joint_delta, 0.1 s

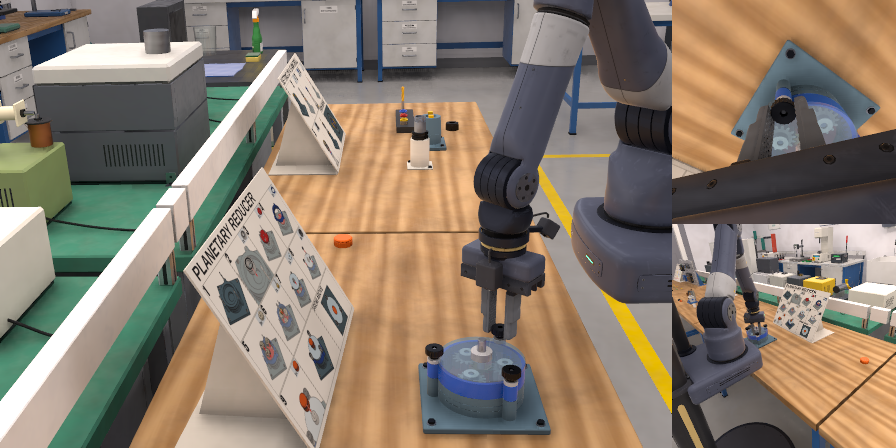R joints -37 45 111 1 25 168, 335 212 89, 0 0 -100, -75 66 0, 25. Torso joints 595. Base. Camera 526 1256 655, 4 -93 -36, -100 -3 -3

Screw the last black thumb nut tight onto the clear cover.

R501499500499501487490 B500500500
